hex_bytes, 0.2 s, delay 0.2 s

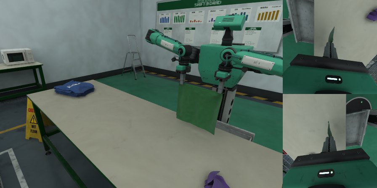R 278 333 1044, 2 100 0, 70 -1 72, 3. L 458 331 875, -1 100 2, -69 0 -72, 2. Base. Camera 1459, 0 37 93, 100 0 0

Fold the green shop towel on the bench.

7EF806805800800800FCF7E97FE7FE800800800FCB800800800
